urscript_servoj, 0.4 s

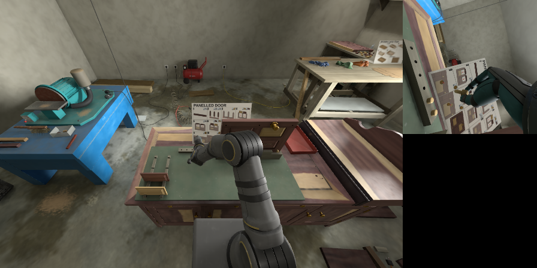R joints -11 46 17 106 39 -50 -59, 596 159 154, 53 -32 -78, 84 34 43, 4, tips 13 28 105, 13 51 106, 6 38 53. Torso joints 582. Base. Head 0 45. Camera 21 159 807, 71 0 -71, 0 -100 0
servoj([-0.1970, 0.8062, 0.2957, 1.8510, 0.6814, -0.8772, -1.0236])
rq_move(243)
set_thumb([0.013, 0.028, 0.105])
set_index([0.013, 0.051, 0.106])
set_middle([0.006, 0.038, 0.053])
set_torso([0.582])
set_base([0.000, 0.000, 0.0000])
set_head([0.0009, 0.7860])

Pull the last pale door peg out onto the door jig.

servoj([-0.2813, 0.9222, 0.1654, 1.5971, 0.7131, -0.4841, -1.4385])
rq_move(255)
set_thumb([0.014, 0.037, 0.103])
set_index([0.014, 0.042, 0.103])
set_base([0.000, 0.000, 0.0003])
